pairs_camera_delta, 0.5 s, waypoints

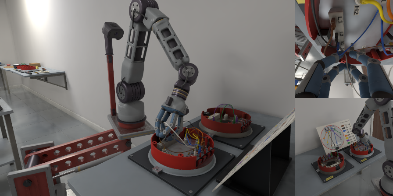R 59 136 727, -40 90 -15, 68 18 -71, 12, tips 18 -8 147, 18 21 147, -18 6 148, -18 -4 148. Base. Camera 414, -2 -96 -27

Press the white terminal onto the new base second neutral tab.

position x=-8 y=+13 z=+8 rotation rx=+4.1 ry=+1.2 rz=-4.7 grip=+1 thumb thumb_x=+0 thumb_y=-1 thumb_z=+1 index index_x=+0 index_y=+0 index_z=+0 middle middle_x=+0 middle_y=-18 middle_z=-9 ring ring_x=+0 ring_y=+18 ring_z=-9 | base forward=+0 left=+0 turn_left=+0.0
